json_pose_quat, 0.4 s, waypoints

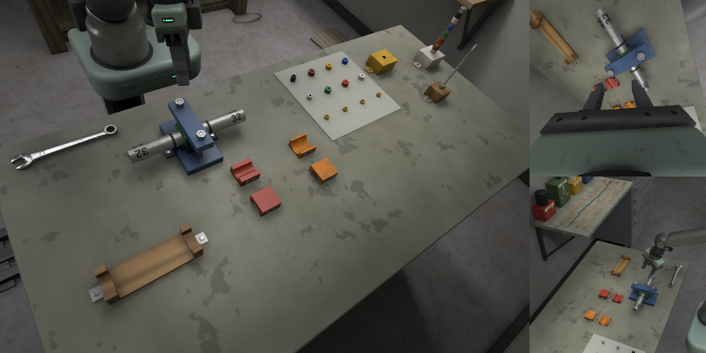R 411 16 210, 30 0 -95, -83 48 -26, 50. Camera 861 -184 631, -37 41 -83, 54 82 17
{"arm": {"position": [0.411, 0.016, 0.210], "rotation": [0.133, -0.502, 0.851, -0.076], "gripper": 0.050}}

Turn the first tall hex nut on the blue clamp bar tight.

{"done": true}
